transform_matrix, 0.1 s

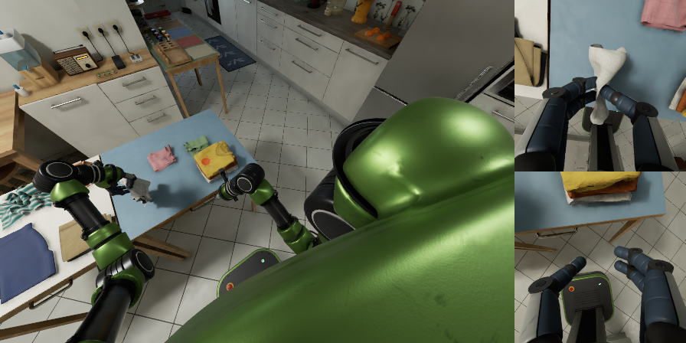R 419 -132 952, 44 -13 -89, -6 -99 11, 40, tips 0 -29 146, 12 28 147, -12 28 147. L 659 212 980, 15 -1 -99, 12 -99 3, 0, tips 0 8 142, 12 -9 145, -12 -10 145. Base. Camera 90 -39 1620, 43 -31 -85, -58 -82 0
right matrix: 0.898 -0.065 0.436 0.419 -0.011 -0.992 -0.125 -0.132 0.441 0.107 -0.891 0.952; gripper: 0.040; thumb: 0.000 -0.029 0.146; index: 0.012 0.028 0.147; middle: -0.012 0.028 0.147
left matrix: 0.981 0.124 0.147 0.659 0.128 -0.992 -0.015 0.212 0.144 0.033 -0.989 0.980; gripper: 0.000; thumb: 0.000 0.008 0.142; index: 0.012 -0.009 0.145; middle: -0.012 -0.010 0.145
base: 0.000 0.000 0.000

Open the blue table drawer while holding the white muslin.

right matrix: 0.868 0.058 0.493 0.417 0.144 -0.980 -0.140 -0.120 0.475 0.192 -0.859 0.936; gripper: 0.041; thumb: 0.000 -0.030 0.146
left thumb: 0.000 0.002 0.140; index: 0.012 -0.005 0.143; middle: -0.012 -0.004 0.143
